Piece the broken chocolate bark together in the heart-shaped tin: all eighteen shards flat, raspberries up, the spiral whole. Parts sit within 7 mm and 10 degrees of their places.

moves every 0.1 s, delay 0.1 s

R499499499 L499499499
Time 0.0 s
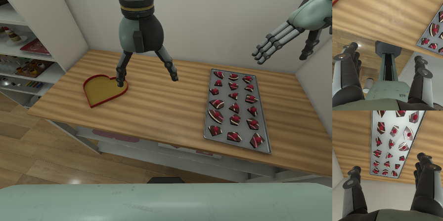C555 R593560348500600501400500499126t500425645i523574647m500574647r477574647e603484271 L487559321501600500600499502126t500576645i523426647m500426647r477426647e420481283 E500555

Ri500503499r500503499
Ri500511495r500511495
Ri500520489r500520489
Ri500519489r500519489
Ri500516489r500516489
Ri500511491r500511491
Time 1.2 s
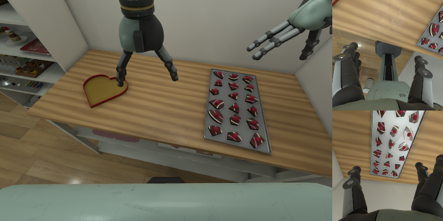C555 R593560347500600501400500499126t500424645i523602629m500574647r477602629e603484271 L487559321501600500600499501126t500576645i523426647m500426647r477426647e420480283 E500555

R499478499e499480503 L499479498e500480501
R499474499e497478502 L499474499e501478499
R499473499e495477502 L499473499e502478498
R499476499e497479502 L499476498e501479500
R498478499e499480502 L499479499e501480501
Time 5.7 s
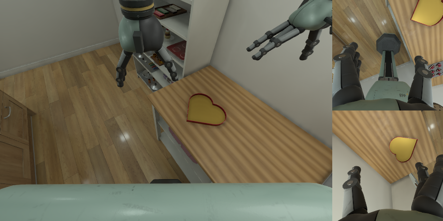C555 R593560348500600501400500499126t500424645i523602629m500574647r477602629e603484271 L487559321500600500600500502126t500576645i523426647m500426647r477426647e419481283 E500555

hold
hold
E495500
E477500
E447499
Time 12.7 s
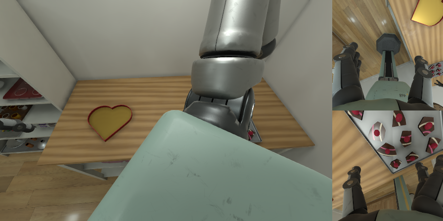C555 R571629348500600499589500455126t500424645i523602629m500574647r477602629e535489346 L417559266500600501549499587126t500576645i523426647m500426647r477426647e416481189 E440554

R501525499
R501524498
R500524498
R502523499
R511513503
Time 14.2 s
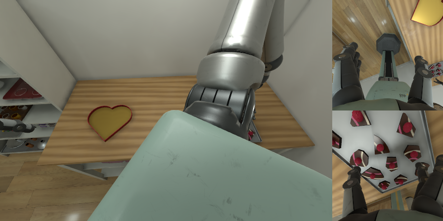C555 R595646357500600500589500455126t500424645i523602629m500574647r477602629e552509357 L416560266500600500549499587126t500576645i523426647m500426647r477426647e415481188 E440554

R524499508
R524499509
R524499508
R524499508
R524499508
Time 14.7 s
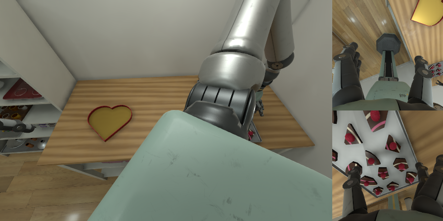C555 R607646363500600500589500455126t500424645i523602629m500574647r477602629e558515357 L416560266500600500549499587126t500576645i523426647m500426647r477426647e415481188 E440554

R524499508
R523499508
R524500508
R524499508
R524499508
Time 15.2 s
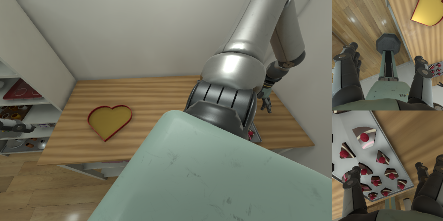C555 R620646368500600500589500455126t500424645i523602629m500574647r477602629e564522357 L416560266500600501549499587126t500576645i523426647m500426647r477426647e415481188 E440554

R524499508
R524499508
R525499509
R524499509501500499500e512526499
R524499511502499499500e506546505
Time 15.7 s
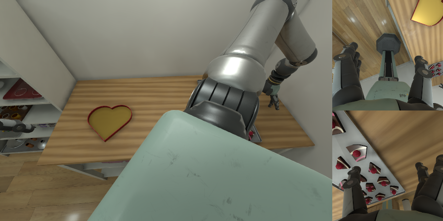C555 R633646374500600500589500454126t500424645i523602629m500574647r477602629e571531356 L416559266500600501549499587126t500576645i523426647m500426647r477426647e415481188 E440554

R520498511e503557506
R513500506500499500500
R511500504
R510501501500500501500
R507502499e516516488
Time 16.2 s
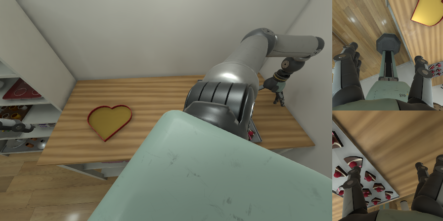C555 R643646378500600500589500455126t500424645i523602629m500574647r477602629e575555356 L416559266500600500549500587126t500576645i523426647m500426647r477426647e415481188 E440554

R507501500e514505489
R508499502e514501489
R508499502e515500487
R508498502e515500486
R507498501e515501486
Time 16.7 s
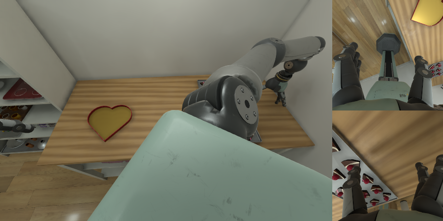C555 R647646379500600500589500455126t500424645i523602629m500574647r477602629e582560350 L416560266500600500549499587126t500576645i523426647m500426647r477426647e415481188 E440554

R504498500
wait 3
Rt500504500m500496500
Rt500507500m500493500
Rt500510500m500491500
Rt500510500m500490500
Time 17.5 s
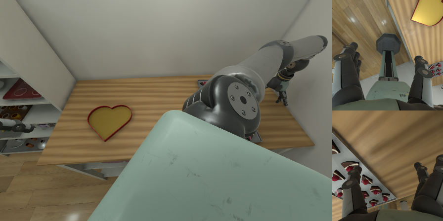C555 R648646380500600500589500455123t500428645i523602629m500569647r477602629e586560346 L416559266500600500549499587126t500576645i523426647m500426647r477426647e415481188 E440554

Rt500509500m500490500
Rt500508499m500489499
Rt500506499m500489499
Rt500506500m500489500
Rt500507500m500490500
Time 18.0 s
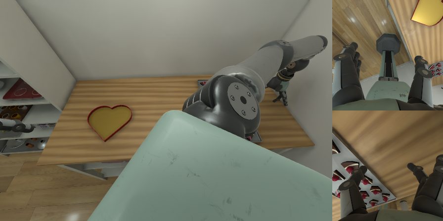C555 R648646380500600500589500455094t500441645i523602629m500553646r477602629e586560346 L416559266500600500549500587126t500576645i523426647m500426647r477426647e415481188 E440554

Rt500508500m500489500
Rt500509500m500489500
Rt500509499m500488500
Rt500509500m500488500
Rt500509500m500488500
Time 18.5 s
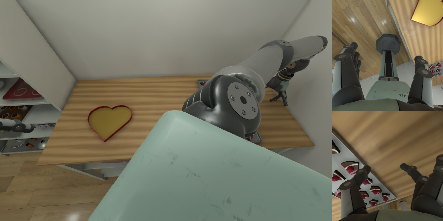C555 R648646380500600500589500455068t500451645i523602629m500537646r477602629e586560346 L416559266500600500549499587126t500576645i523426647m500426647r477426647e415481188 E440554

Rt500509500m500489500
Rt500509500m500495500
Rt500510500m500496500
Rt500511500
Rt500512500
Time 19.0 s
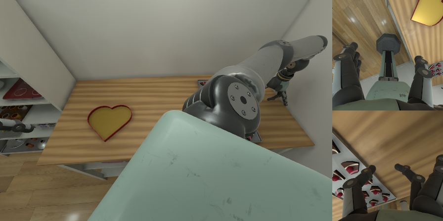C555 R648646380500600500589500455042t500464645i523602629m500524646r477602629e586560346 L416559266500600500549499587126t500576645i523426647m500426647r477426647e415481188 E440554

Rt500504499m500493498
Rt500512496i500497503m500479492r500497503
Rt500502500i500501500m500501501r500501500
Rt500503500m500501501
Rt500500502m500511504
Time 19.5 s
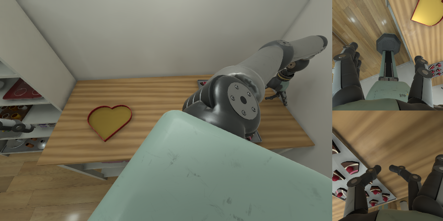C555 R648646380500600500589500455017t500476643i523602630m500511643r477602630e586560346 L416559266500600500549499587126t500576645i523426647m500426647r477426647e415481188 E440554

hold
hold
hold
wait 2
R499499498
hold
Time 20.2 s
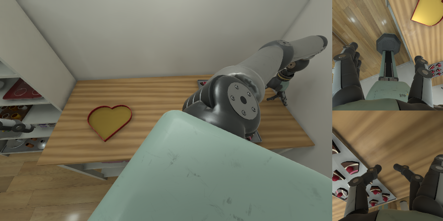C555 R648646380500600500589500455027t500476645i523601630m500521647r477601630e586560346 L416559266500600500549499587126t500576645i523426647m500426647r477426647e415481188 E440554

hold
hold
B502502500
B507509500
B514517500
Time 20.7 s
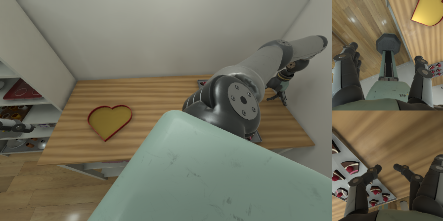C555 R648646379499600500589501455027t500476645i523601630m500521647r477601630e586560346 L416559266500600500549500587126t500576645i523426647m500426647r477426647e415481188 E440554

B521526500
B527533500
B532540500
B536545500
B539548501
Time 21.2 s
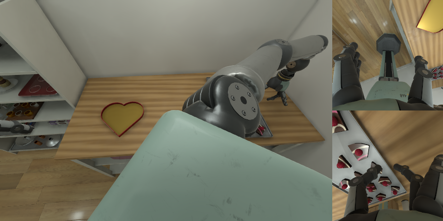C555 R648646379500600500589501455027t500476645i523601630m500521647r477601630e588559348 L416559265500600501549499587126t500576645i523426647m500426647r477426647e417481188 E440554

B541551501
B541551500
B541550500
B540549500
B537546500
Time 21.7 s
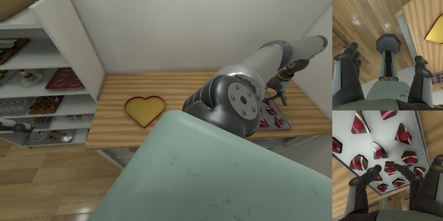C555 R648646380500600500589500455027t500476645i523601630m500521647r477601630e590560348 L416559266500600501549499587126t500576645i523426647m500426647r477426647e418481190 E440554

B532540500
B527534501
B522527501
B515519500
B509510500
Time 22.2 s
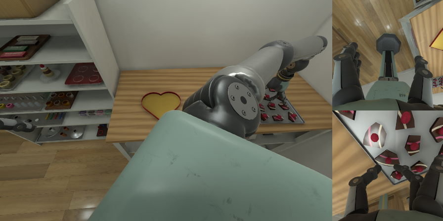C555 R649645380500600500589500455027t500476645i523601630m500521647r477601630e589560347 L417559266500600501549499587126t500576645i523426647m500426647r477426647e417481189 E440554

hold
hold
hold
hold
hold
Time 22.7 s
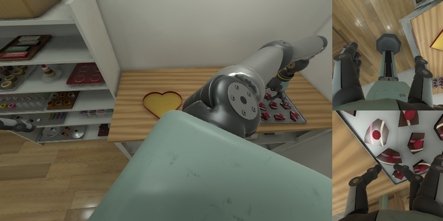C555 R648646379499600500589501455027t500476645i523601630m500521647r477601630e586560346 L416559266500600500549500587126t500576645i523426647m500426647r477426647e414481188 E440554

hold
hold
hold
hold
hold
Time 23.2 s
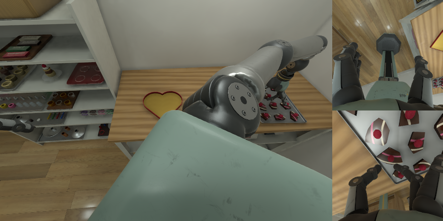C555 R648646380500600500589500455027t500476645i523601630m500521647r477601630e586560346 L416559266500600500549499587126t500576645i523426647m500426647r477426647e415481188 E440554

R501503497
R503507496
R504509496
R503509496500501500500
R502506496
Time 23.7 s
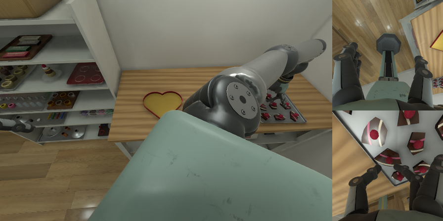C555 R650649379500600500589500455027t500476645i523601630m500521647r477601630e589561343 L416559266500600500549499587126t500576645i523426647m500426647r477426647e415481188 E440554

R501503497
hold
hold
hold
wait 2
R499501498
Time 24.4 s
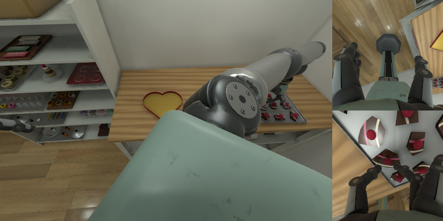C555 R650651378500600500589500454027t500476645i523601630m500521647r477601630e591563340 L416559266500600500549499587126t500576645i523426647m500426647r477426647e415481188 E440554

R499503498
R499504498500501500500
R499504498
R499505498500501500500
R499505498
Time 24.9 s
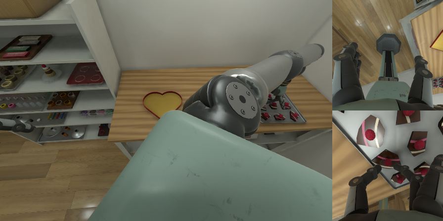C555 R650653378500600500589500453027t500476645i523601630m500521647r477601630e592564339 L416559266500600500549499587126t500576645i523426647m500426647r477426647e415481188 E440554

R499505498
R499505499
R499505498
R500504498
R500504498t500501500m500499500
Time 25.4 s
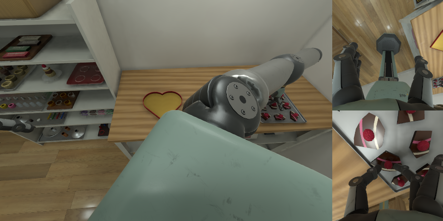C555 R650656378500600500588500453027t500476645i523601630m500521647r477601630e593566337 L416559266500600500549499587126t500576645i523426647m500426647r477426647e415481188 E440554

R499503498
R499503498
R499502499
R500501498e498500502
R500501498e497499504
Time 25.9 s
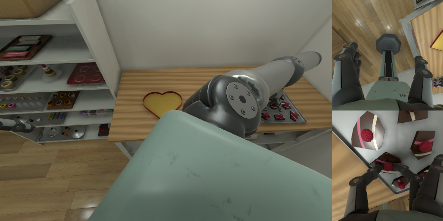C555 R650658378500600500588500453026t500477645i523601630m500521647r477601630e594567336 L416559266500600500549499587126t500576645i523426647m500426647r477426647e415481188 E440554

R499499498t500501500e500501499
hold
hold
R499499499
hold
hold
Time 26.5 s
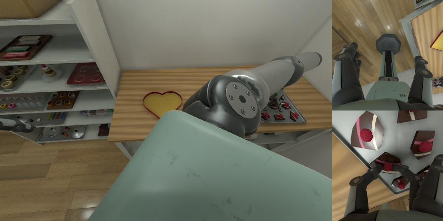C555 R650658378500600500588500453025t500478645i523601630m500521647r477601630e594567336 L416559266500600500549500587126t500576645i523426647m500426647r477426647e415481188 E440554

R499499499t500502500m500499500
R499499500500501500500t500505500m500495500
Rt500505500m500495500
Rt500505500m500495500
Rt500505500m500501500
Rt500501499m500498499
Rt500504498i500500499m500492497r500500499
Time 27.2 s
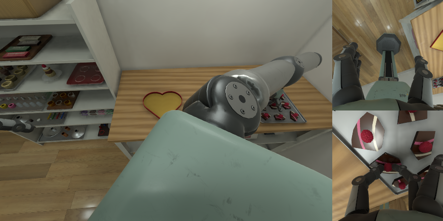C555 R650658379500600500588500452017t500484645i523601630m500518647r477601630e594567336 L416559266500600501549499587126t500576645i523426647m500426647r477426647e415481188 E440554

R499498498i500497503m500490497r500497503
R499495498i500496504r500496504
R499490499i500496503m500493498r500496503
R498486498
R493484498i500498501r500498501e481492527
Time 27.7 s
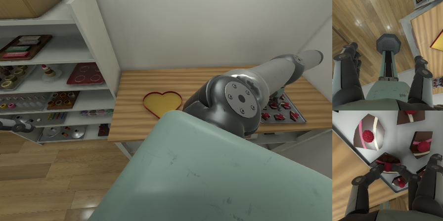C555 R650657379500600500588500452015t500483645i523596635m500516647r477596635e593566337 L416559266500600500549500587126t500576645i523426647m500426647r477426647e415481188 E440554

R489481499500502500500
R488474502501503499500
R485477502501504499500
R477487499500506500500
R470493499500507500500
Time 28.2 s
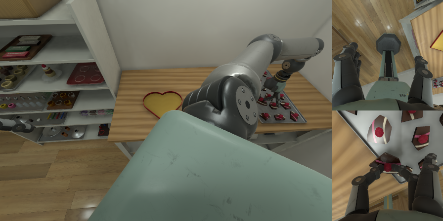C555 R644647380500600501585500448015t500483645i523589640m500516647r477589640e580558352 L416559266500600500549500587126t500576645i523426647m500426647r477426647e415481188 E440554

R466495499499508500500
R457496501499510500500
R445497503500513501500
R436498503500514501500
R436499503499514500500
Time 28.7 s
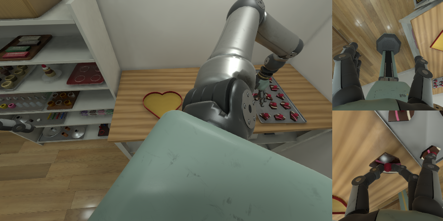C555 R619645382500600501574501433015t500483645i523589640m500516647r477589640e559538364 L416559266500600500549500587126t500576645i523426647m500426647r477426647e415481188 E440554

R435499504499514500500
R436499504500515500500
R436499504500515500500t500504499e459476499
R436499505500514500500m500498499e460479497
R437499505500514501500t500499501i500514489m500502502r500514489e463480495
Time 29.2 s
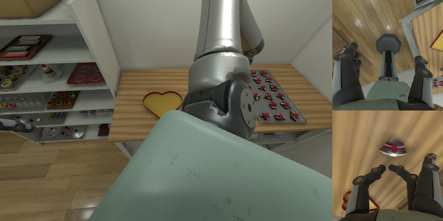C555 R584645384500600500554500416005t500487644i523589640m500510645r477589640e535520366 L416559266500600500549500587126t500576645i523426647m500426647r477426647e415481188 E440554

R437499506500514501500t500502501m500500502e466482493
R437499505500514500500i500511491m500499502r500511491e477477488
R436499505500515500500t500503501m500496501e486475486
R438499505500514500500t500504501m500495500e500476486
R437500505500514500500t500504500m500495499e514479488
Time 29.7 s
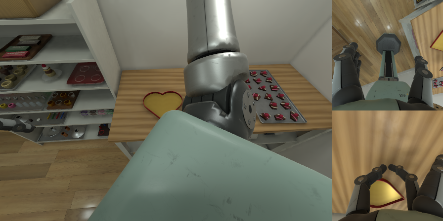C555 R549645387500600500529500404001t500489645i523602630m500508647r477602630e520508361 L417559266500600500549500587126t500576645i523426647m500426647r477426647e416481188 E440554

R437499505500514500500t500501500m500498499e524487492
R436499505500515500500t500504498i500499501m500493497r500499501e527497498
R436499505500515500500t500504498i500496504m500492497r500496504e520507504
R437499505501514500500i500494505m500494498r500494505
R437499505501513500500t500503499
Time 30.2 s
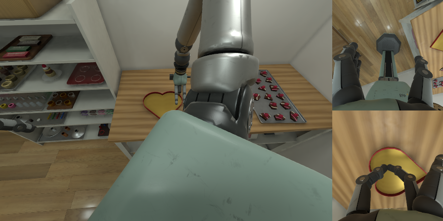C555 R513645390499600500502500400000t500491645i523600631m500505646r477600631e530503358 L417559266500600500549500587126t500576645i523426647m500426647r477426647e415481188 E440554

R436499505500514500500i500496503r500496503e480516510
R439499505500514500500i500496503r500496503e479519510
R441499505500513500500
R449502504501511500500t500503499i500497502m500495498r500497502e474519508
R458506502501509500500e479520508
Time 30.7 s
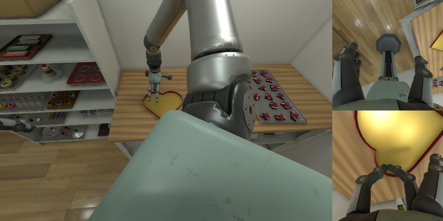C555 R481645393500600500477500403000t500491645i523594636m500505647r477594636e520511362 L417559266500600501549499587126t500576645i523426647m500426647r477426647e416481188 E440554

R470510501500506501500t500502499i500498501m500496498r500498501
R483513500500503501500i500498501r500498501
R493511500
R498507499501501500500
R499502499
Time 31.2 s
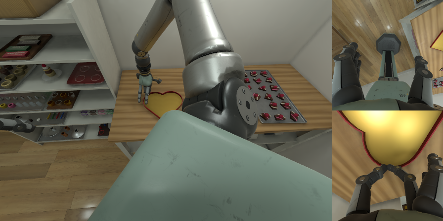C555 R469651394500600500469500405000t500491645i523591638m500505646r477591638e511519365 L417559266500600500549500587126t500576645i523426647m500426647r477426647e416481188 E440554

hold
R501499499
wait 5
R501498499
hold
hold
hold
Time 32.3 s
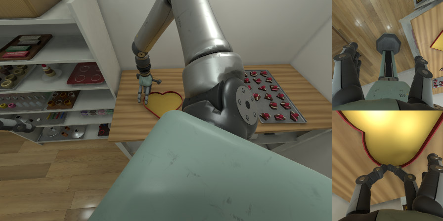C555 R469652394500600500469500405000t500491645i523591638m500505646r477591638e511520365 L417559266500600500549500587126t500576645i523426647m500426647r477426647e416481188 E440554

R501499499
R502498500
R504496502m500497498
R505494504501502501500t500502498
R507493506
R510491507501503500500
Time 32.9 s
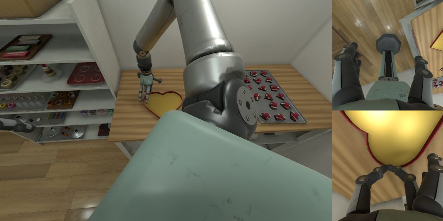C555 R471650396499600501467501406000t500491644i523591638m500506646r477591638e512519365 L417559266500600500549499587126t500576645i523426647m500426647r477426647e416481188 E440554

R512490509502504500500
R513489510502504500500
R516488511502504500500
R518487512502505500500
R519487512501505500500
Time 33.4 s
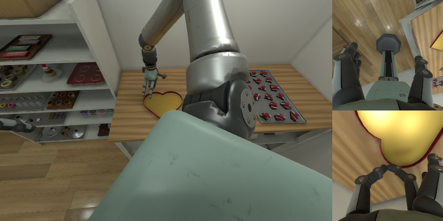C555 R478645402499600504460503408000t500491644i523591638m500505646r477591638e519517365 L417559266500600500549499587126t500576645i523426647m500426647r477426647e416481188 E440554

R521486512501506501500
R523487510501507501500
R525488509501507501500
R526489508501507501500
R526490507501507501500
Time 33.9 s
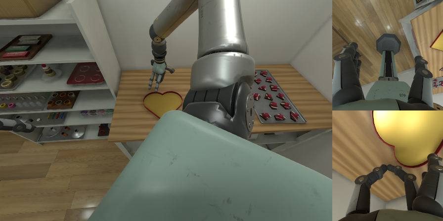C555 R490639409498600506450504414000t500491644i523591638m500505646r477591638e530514364 L417559266500600500549499587126t500576645i523426647m500426647r477426647e416481188 E440554

R526491506500508501500e524502498
R526493504499508501500e525505498
R526496501499507502500e525506497
R525498499499507502500e525507497
R524499497498507502500e525509497
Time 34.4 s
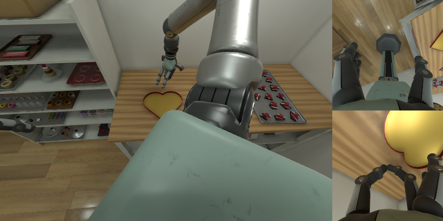C555 R504636412496600505438501422000t500491644i523591638m500505646r477591638e544514362 L417559266500600500549499587126t500576645i523426647m500426647r477426647e416481188 E440554

R522502496498507502500e524511497
R519504494498506502500e522512497
R517506492497506503500e522514497
R514507491497505503500e521516497
R511509490497505502500e519518498
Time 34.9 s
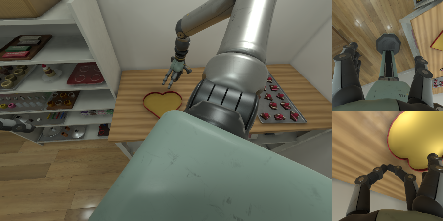C555 R514638410492600502429495429000t500491644i523591638m500505646r477591638e558520360 L417559266500600500549499587126t500576645i523426647m500426647r477426647e416481188 E440554

R508511489497504503500e517520499
R505512487496503503500e515521499
R501513485496502503500e512523500
R496514484496502503500e511523500
R493514483495501503500e507525502
